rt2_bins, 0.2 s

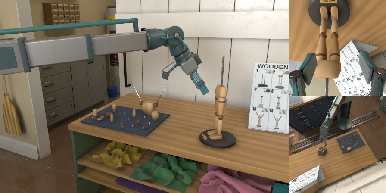R 697 -636 209, 27 -45 -85, 86 52 0, 71. Base. Camera -230 -880 474, 84 45 -30, 46 -89 -2

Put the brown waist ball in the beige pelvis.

0 129 166 118 130 130 142 66 128 128 128
